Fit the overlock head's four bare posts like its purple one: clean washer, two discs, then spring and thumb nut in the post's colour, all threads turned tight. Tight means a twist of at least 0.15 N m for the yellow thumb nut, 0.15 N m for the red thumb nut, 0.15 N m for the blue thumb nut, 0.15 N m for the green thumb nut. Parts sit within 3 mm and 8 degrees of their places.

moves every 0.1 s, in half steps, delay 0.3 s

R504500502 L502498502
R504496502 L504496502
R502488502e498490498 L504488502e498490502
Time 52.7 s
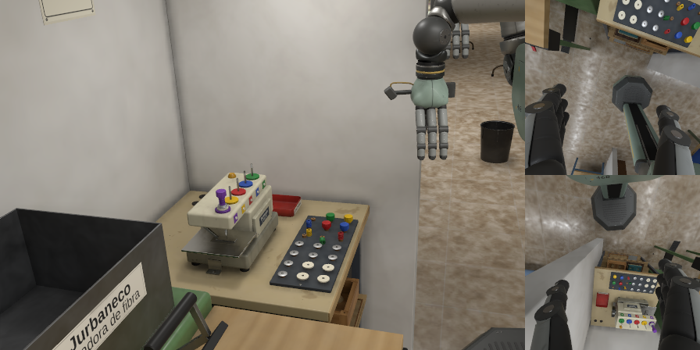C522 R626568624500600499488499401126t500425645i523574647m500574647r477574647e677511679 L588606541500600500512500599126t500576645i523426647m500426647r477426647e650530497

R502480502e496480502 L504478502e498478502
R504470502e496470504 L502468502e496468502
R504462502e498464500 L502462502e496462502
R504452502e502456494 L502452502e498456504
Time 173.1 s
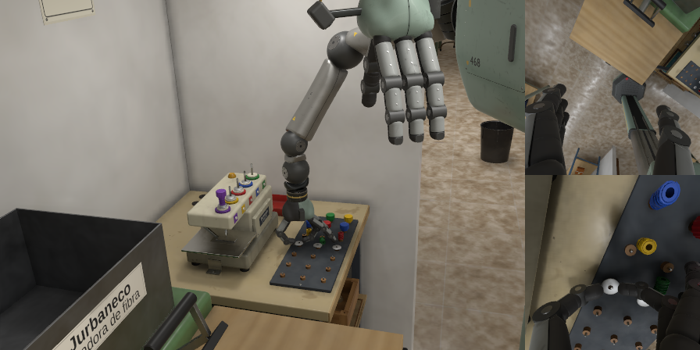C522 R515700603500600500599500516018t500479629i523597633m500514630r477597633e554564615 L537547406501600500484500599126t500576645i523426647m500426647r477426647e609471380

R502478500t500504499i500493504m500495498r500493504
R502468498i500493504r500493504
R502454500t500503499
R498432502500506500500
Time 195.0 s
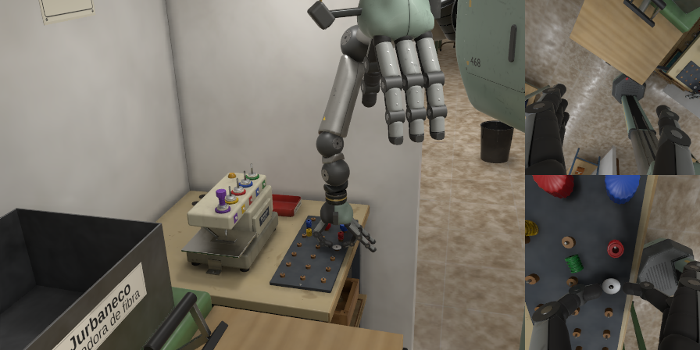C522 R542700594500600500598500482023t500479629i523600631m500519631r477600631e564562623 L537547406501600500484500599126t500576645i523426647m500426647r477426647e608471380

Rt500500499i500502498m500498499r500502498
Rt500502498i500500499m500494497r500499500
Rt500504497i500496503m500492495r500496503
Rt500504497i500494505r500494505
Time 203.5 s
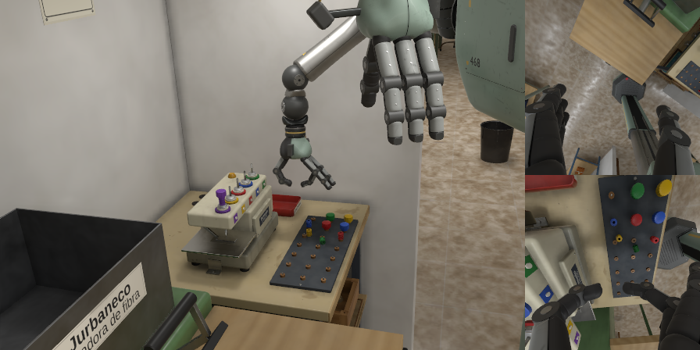C522 R519664613495598482594498465026t500477629i523602629m500521631r477602629e579545634 L537547406501600500484500599126t500576645i523426647m500426647r477426647e608471380

R532570477489500504500e477532486
R518556488488500502500e479534486
R509538496488500502500
R504524499491500504500
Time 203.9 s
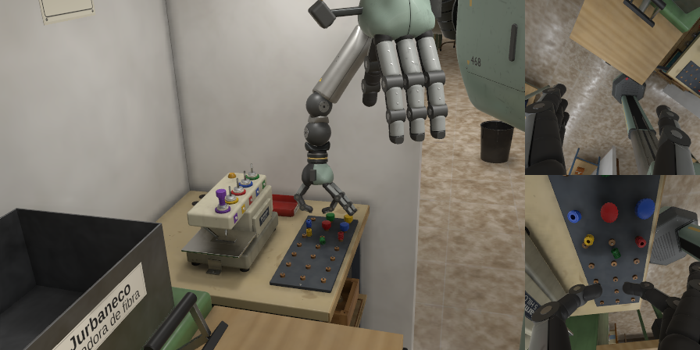C522 R531682605493596472594497466026t500477629i523602629m500521631r477603629e576550632 L537547406500600500484500599126t500576645i523426647m500426647r477426647e608471380

R504514501
R502506500
hold
R502498498
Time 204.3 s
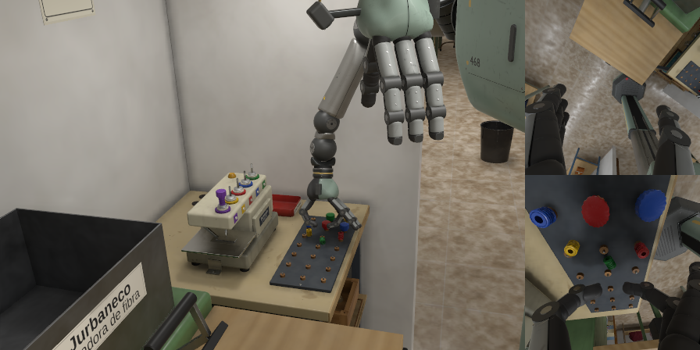C522 R532690604491593465594496466026t500477629i523602629m500521631r477603629e574554630 L537547406501600500484500599126t500576645i523426647m500426647r477426647e608471380

hold
hold
hold
hold
hold
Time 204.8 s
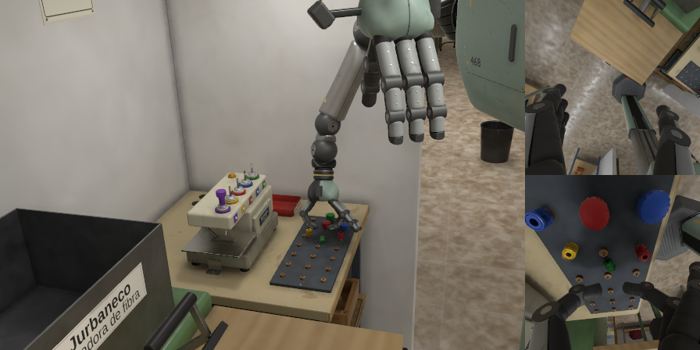C522 R532690604491593465594496466026t500477629i523602629m500521631r477603629e574555630 L537547406501600500484500599126t500576645i523426647m500426647r477426647e608471380

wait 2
R502510498
R502524498500498500500
R504530497500496500500
R502530498500496502500
R502524500
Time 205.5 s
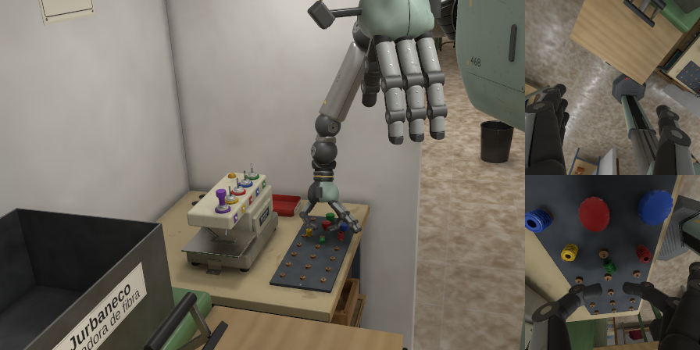C522 R532693604491593465594496466026t500477629i523602629m500521631r477603629e573557629 L537547406501600500484500599126t500576645i523426647m500426647r477426647e608471380

R504518497t500502500m500498500
R504510499t500505500m500495500
R502506498
Rt500504500m500495500
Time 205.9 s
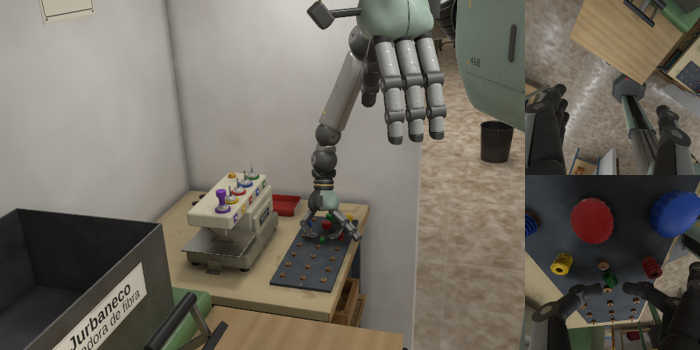C522 R532699604491593465595497468025t500477629i523602629m500521631r477603629e570561627 L537547406501600500484500599126t500576645i523426647m500426647r477426647e608471380

Rt500503500m500495500
R502498500t500503500m500495500
Rt500503500m500495500
Rt500499500m500499500
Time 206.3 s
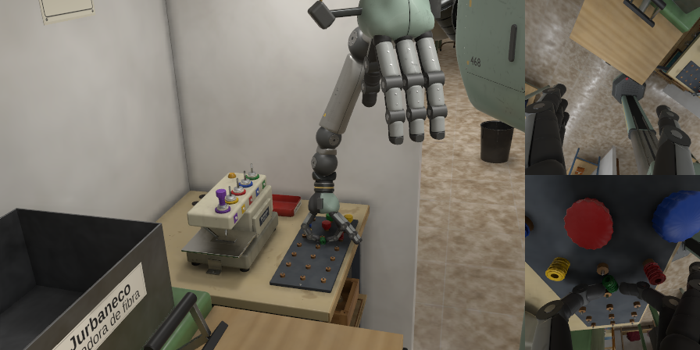C522 R532700604491593465595497468015t500482629i523602629m500515631r477603629e570562626 L537547406501600500484500599126t500576645i523426647m500426647r477426647e608471380

Rt500501499i500499502m500497498r500498502
Rt500502498i500495504m500495497r500494505
Ri500494505
Rt500503498i500492507m500495498r500494505
